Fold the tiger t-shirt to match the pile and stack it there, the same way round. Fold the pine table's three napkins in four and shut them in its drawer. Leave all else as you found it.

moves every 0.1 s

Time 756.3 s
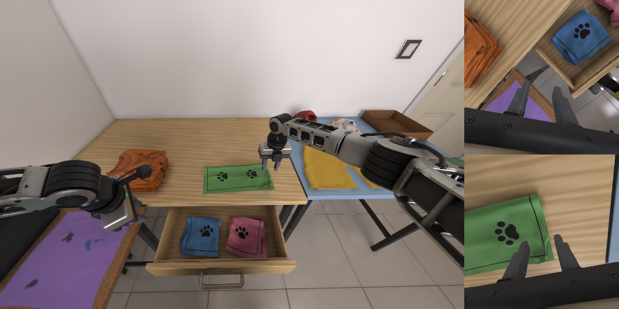C541 R541622364498600499600502507041e577551303 L437604307500596526552523418036e375534259 E500542

R500514501500500501500
R499513500
R500511500
R500510500
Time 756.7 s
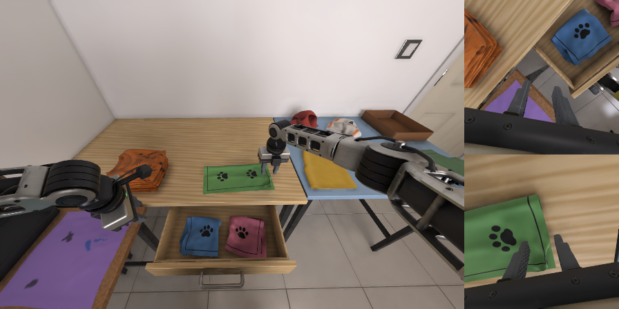C541 R541628364497600499600503507041e575554303 L437604307500596526552523418036e375534259 E500542

R500508500
R499507500
R500506500
R500505500
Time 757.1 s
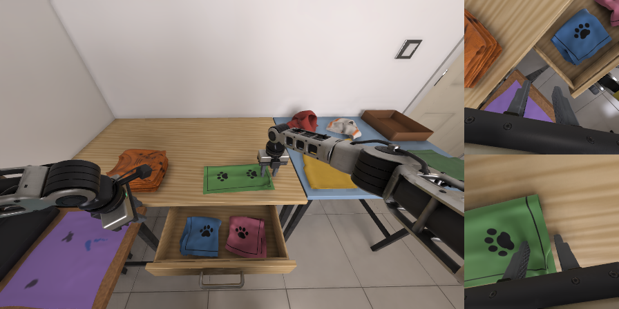C541 R541631364497600499600503507041e574555303 L437604307500596527552523418036e375534259 E500542

R500503500
R500502500
hold
R500501500500500500495
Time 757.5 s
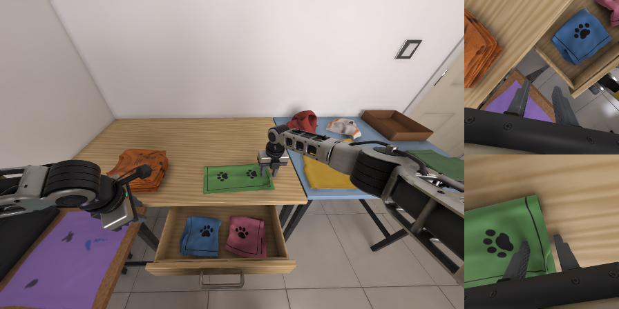C541 R541632364497600499600503507041e574556303 L437604307500596527552523418036e375534259 E500542

hold
hold
hold
R500501500500500500495
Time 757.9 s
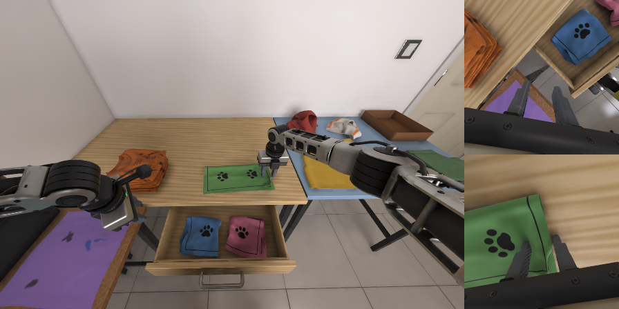C541 R541632364497600499600503507031e574556303 L437604307500596527552523418036e375534259 E500542

hold
R499501500500500500495
R498501500
R497501500500500500495
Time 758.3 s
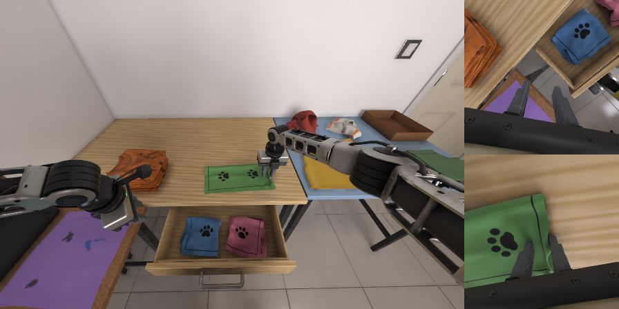C541 R540631364497600500600503507021e574556303 L437604307500596527552523418036e375534259 E500542

R497501499
R497501499500500500496
R497501500
R496501500500500500495
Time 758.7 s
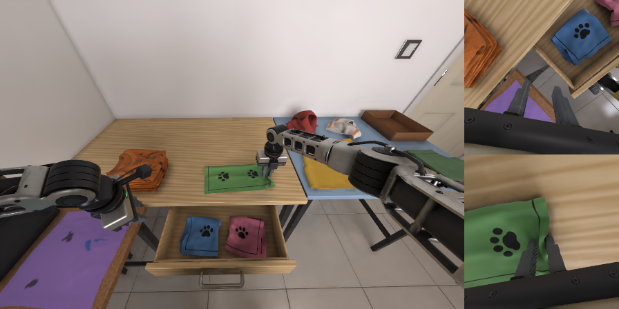C541 R539631364497600500600503507013e573556303 L437604307500596527552523418036e375534259 E500542

R496502500
R496502499500500500494
R495502499500500500494
R496502499
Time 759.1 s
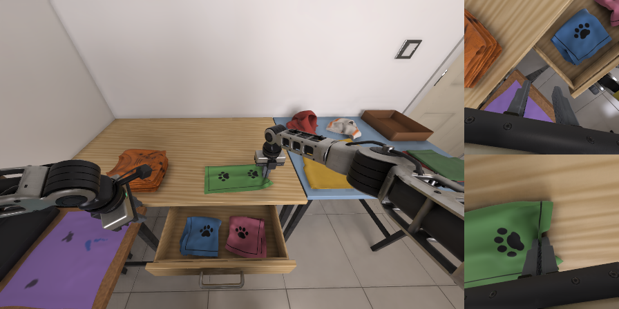C541 R537631364497600500600503507004e572556303 L437604307500596527552523418036e375534259 E500542

hold
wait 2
R499501500
R498500500500500499500
R497497500
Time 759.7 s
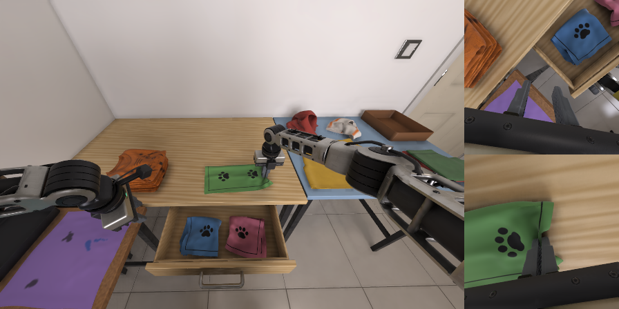C541 R537631364498600500600502506004e572556303 L437604307500596526552523418036e375534259 E500542

R496493499500500499500
R495490499500500499495
R495488500500500499500
R495490500
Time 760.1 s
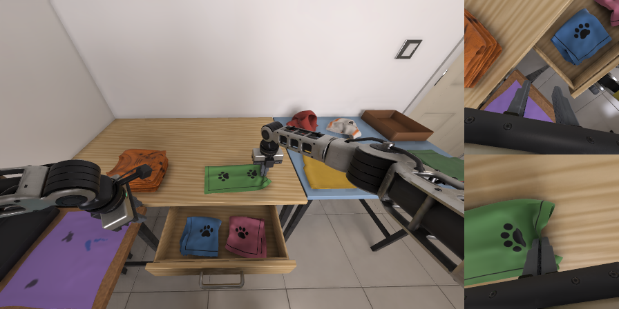C541 R535628364499600500600501507003e572554304 L437604307500596526552523418036e375534259 E500542

R497495500500500499500
hold
hold
hold
hold
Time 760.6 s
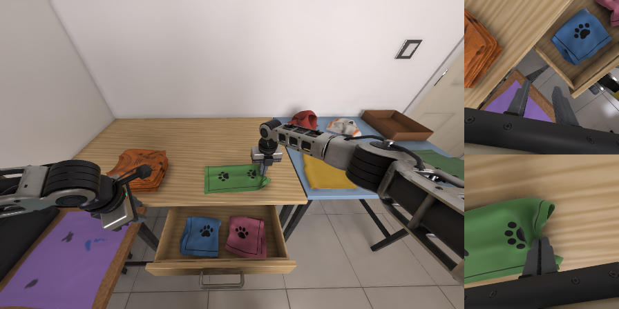C541 R534626364500600500600500506003e571554304 L437604307500596527552523418036e375534259 E500542

R496496500501499500500
R492492499502499499500
R489490499503500498500
R488490499503500498500e498491503
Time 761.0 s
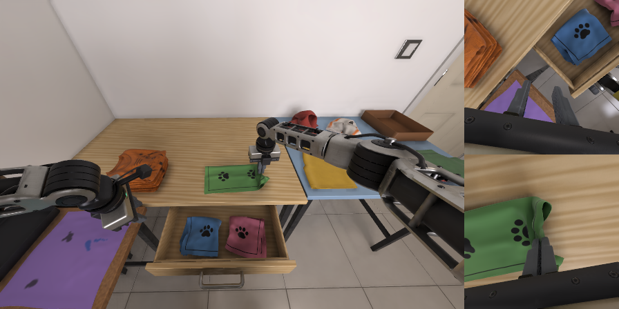C541 R531624363502600503600498507003e571552305 L437604307500596527552523418036e375534259 E500542

R488488500503499498500
R487488499504499498500
R486488499504499498500
R486488499504499498500
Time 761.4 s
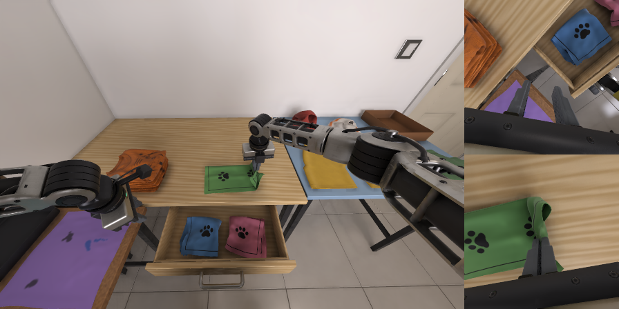C541 R526618363504600508600495508003e570549306 L437604307500596527552523418036e375534259 E500542

R486487499504499498500
R486486498504499498500
R485486498504499498500
R484487499504499498500
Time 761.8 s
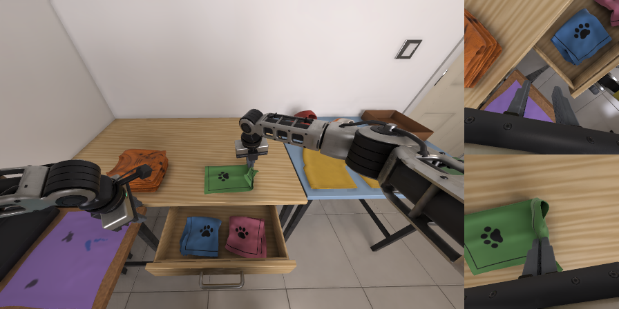C541 R519613362507599515599491509003e568546307 L437604307500596526552523418036e375534259 E500542

R484486499504499497500
R484486499504499497500
R484487499505499497500
R484488499505499498500
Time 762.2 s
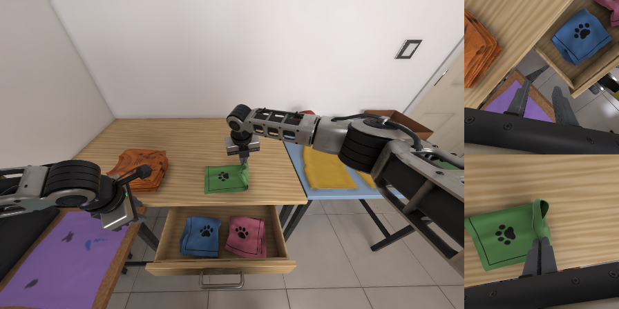C541 R512607362511597521599486510003e564543308 L437604307500596526552523418036e375534259 E500542

R483491498504499498500
R483494498504499497500
R483499499505499497500
R484504499505499498500
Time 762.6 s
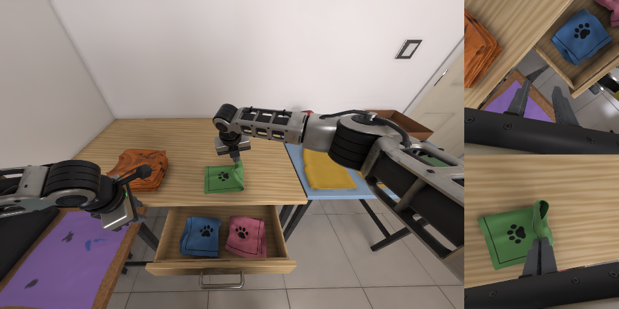C541 R505604361514595528598482510003e558542308 L437604307500596526552523418036e375534259 E500542

R484510498505499498500e484501500
R483513498505499497500
R483513499505499497500
R484514499504499498500
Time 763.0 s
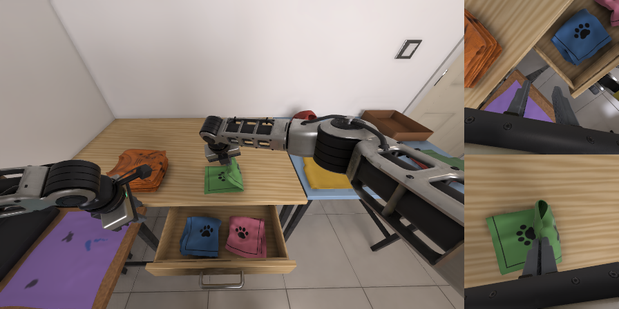C541 R497609361518592535597478510003e550544308 L437604307500596527552523418036e376534259 E500542

R485515499504499498500
R484515498505499498500
R484515498505499498500
R485514499504499497500
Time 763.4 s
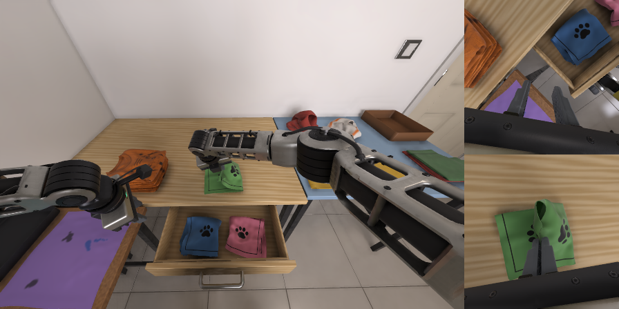C541 R491615360520589541596474510003e542548306 L437604307500596526552523418036e375534259 E500542

R486514499504499497500
R486513498504499498500
R486513498504499498500
R487513499504499498500
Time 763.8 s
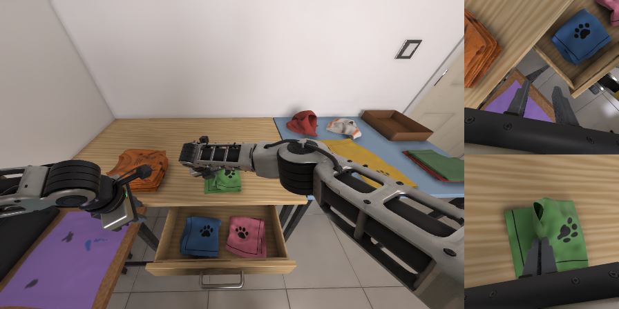C541 R484621359523585547595470509003e533552302 L437604307500596526552523418036e375534259 E500542

R488512499504499498500
R488511499503499499500
R488510499503499499500
R491508499503499499500e486515488
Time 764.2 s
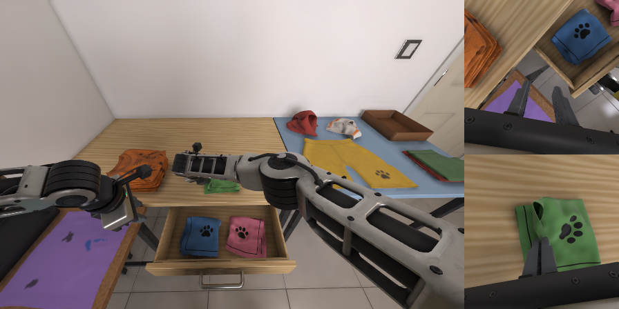C541 R479626359524582551594467509003e525556297 L437604307500596526552523418036e375534259 E500542

R496505499e493513492
Re499505498
R500500501500500500500
hold
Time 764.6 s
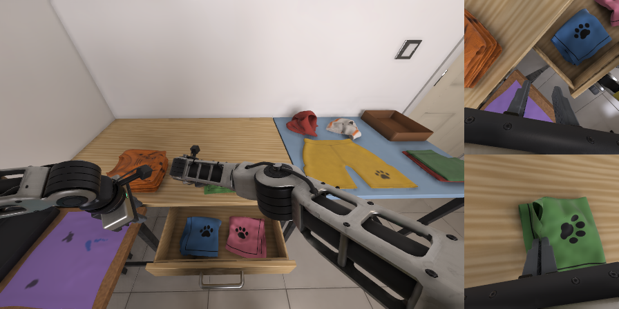C541 R478628359524582552594467509003e523559295 L437604307500596526552523418036e375534259 E500542

hold
hold
R500499500500500501510
R500498500500500501511
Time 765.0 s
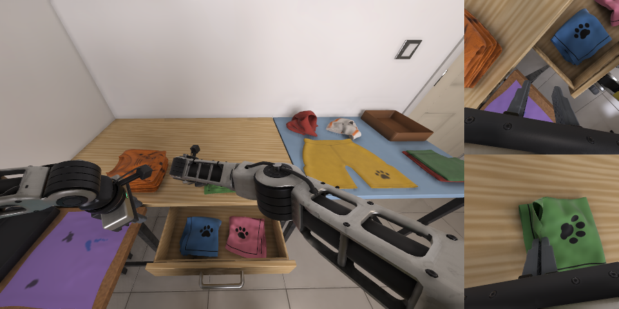C541 R478628359524582552594467509011e523559295 L437604307500596526552523418036e376534259 E500542

R500497500500500502500
R499498499500500502507
R500499500500500502500
R499499500499500503500
